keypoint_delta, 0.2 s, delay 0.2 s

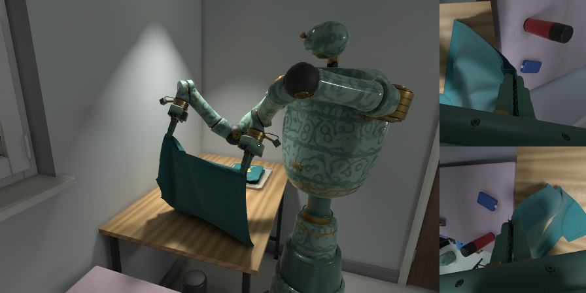R -208 305 1133, -31 87 -37, 4 41 91, 5. L 90 380 921, -32 87 -38, -53 -50 -69, 3. Base. Camera 704, 0 30 95, 100 -2 0

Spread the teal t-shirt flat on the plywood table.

R532473518469480489473488495 L493474475473482498469482487 B500500500
